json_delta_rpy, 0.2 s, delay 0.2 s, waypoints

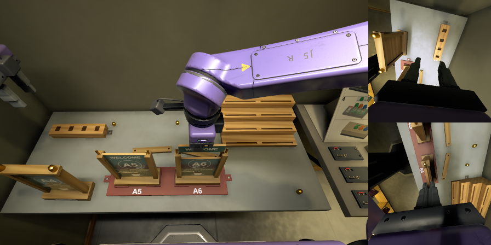R 341 -39 252, 0 0 -100, 100 0 0, 5. L 471 429 302, 0 0 -100, 100 0 0, 46. Head -1 54. Camera 122 -1 656, 58 -1 -81, -2 -100 0

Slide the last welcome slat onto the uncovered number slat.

{"right": {"position": {"x": -1.2, "y": 0.2, "z": -10.0}, "rotation": {"roll": -0.1, "pitch": -0.2, "yaw": -0.5}, "grip": 0.00}, "left": {"position": {"x": -0.4, "y": 0.0, "z": 0.3}, "rotation": {"roll": 0.7, "pitch": 0.1, "yaw": 0.0}}, "head": {"pan": 0.2, "tilt": 0.0}}
